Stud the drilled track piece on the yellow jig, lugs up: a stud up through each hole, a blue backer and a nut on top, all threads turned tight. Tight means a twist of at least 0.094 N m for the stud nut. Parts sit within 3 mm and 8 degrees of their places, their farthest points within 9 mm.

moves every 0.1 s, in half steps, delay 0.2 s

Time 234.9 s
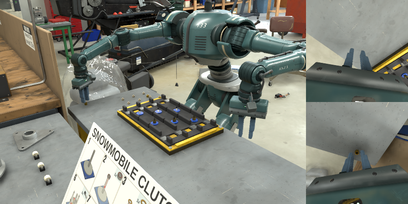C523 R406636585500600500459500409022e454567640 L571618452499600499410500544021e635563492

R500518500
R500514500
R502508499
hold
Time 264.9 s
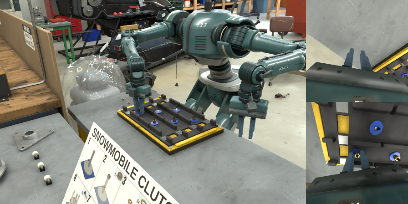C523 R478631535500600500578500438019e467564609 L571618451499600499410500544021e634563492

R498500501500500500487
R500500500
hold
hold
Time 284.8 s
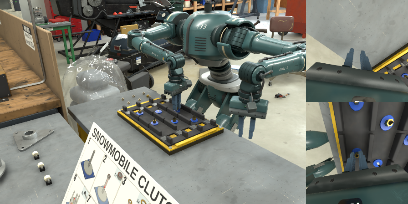C523 R520631538500600499423500437012e476563598 L571618451499600499410500544021e634564492

R500500500499614498500e500504500
R500500500500614500500
R500500500502614499500e500496500
R500500500499616498500
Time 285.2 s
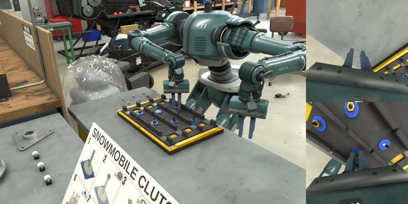C523 R520631538500600499401500515012e476563598 L571618451499600499410500544021e634564492

R500500500500616500500
R500500500500614500500
R500500500500614500500e500498500
R500500500499616498500
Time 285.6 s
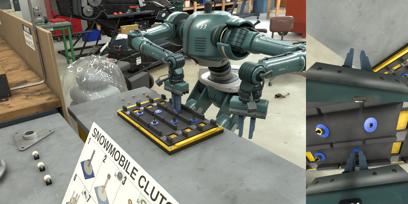C523 R520631538500600499437501577012e476563598 L571618451499600499410500544021e634564492

R500500500499614498500
R500500500500604500500e500498500
R500500500500588500510
R500500500500554500507
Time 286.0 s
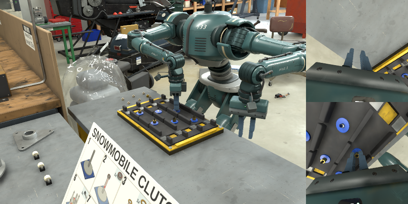C523 R520631538500600499524501597012e476564598 L571618451499600499410500544021e634565492

R500500500500514500500
R500500500500466500500
R500500500500430500500
R500500500500406500500e500494500
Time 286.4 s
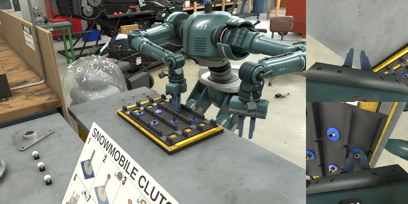C523 R520631538500600499550501587019e476564598 L571618451499600499410500544021e634565492

R500500500500392500500
R500500500500386500500
R500502500500386500500
R500500500498386501500e503496496
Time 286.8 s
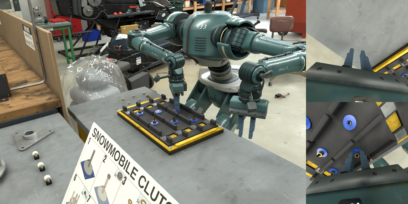C523 R520631538500600499482501598019e476563598 L571618451499600499410500544021e634564492

R500500500498386501500
R500500500500386500500
R500502500501384502500
R500500500501384502500e500496500
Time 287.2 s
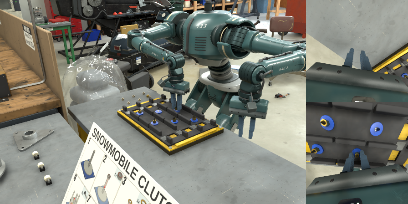C523 R520631538500600499421501562019e476563598 L571618451499600499410500544021e634564492

R501500502500386500500
R500498500500386500500
R500498500500384500500e500492500
R500500500500386500500
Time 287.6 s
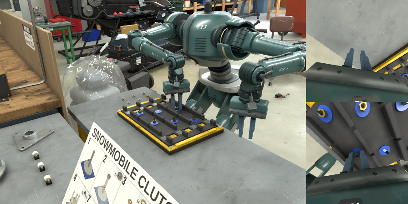C523 R520631538500600500404500473019e476563598 L571618451499600499410500544021e634565492

R500500500498386501500
R500500500498384501500
R500500500500386500500e500494500
R500500500501386502500
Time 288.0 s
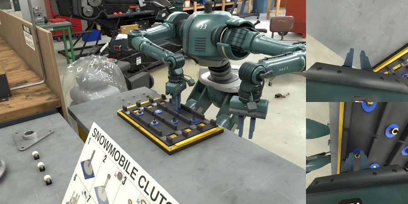C523 R520631538500600499456499410019e476563598 L571618451499600499410500544021e634565492

R500500500499386503500
R500500500500384500500
R500500500500386500500e500496500
R500500500500386500500
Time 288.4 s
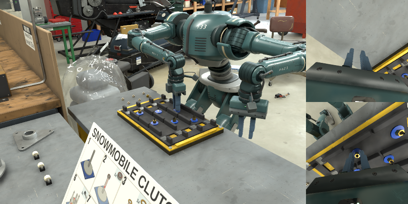C523 R520631538500600499537499407019e476563598 L571618451499600499410500544021e634564492

R500500500500386500500
R500502500500396500500
R499500498498414501487
R500500500498448501500
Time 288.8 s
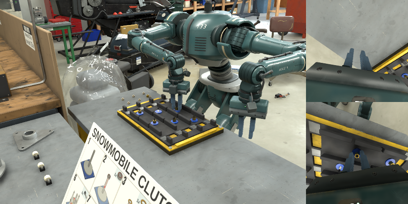C523 R520631538500600500593500464019e476563598 L571618451499600499410500544021e634564492

R500500500500478500500
hold
hold
hold
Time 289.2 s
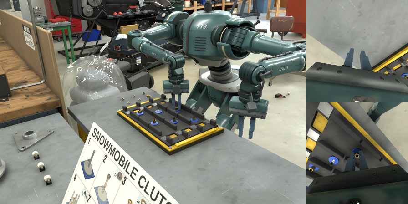C523 R520631538500600499600500496012e476563598 L571618451499600499410500544021e634564492

hold
R500500500500536500500e500494500
R500500500500574500500
R500500500500598500500
R500500500500608500500e500498500
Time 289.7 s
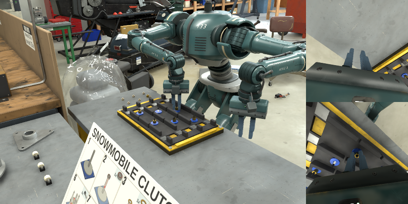C523 R520631538500600499598500478012e476563598 L571618451499600499410500544021e634564492

R500500500500614500500
R500500500500614500500
R500500500499614498500e500502500
R500500500499616498500
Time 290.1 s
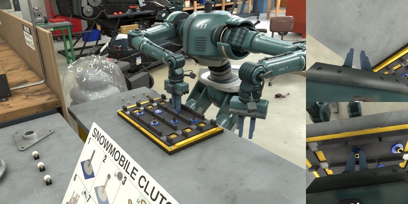C523 R520631538500600499554500416012e476563598 L571618451499600499410500544021e634564492

R500500500502616499500e500496500
R500500500502616499500
R500500500500614500500
R500500500500614500500e500502500
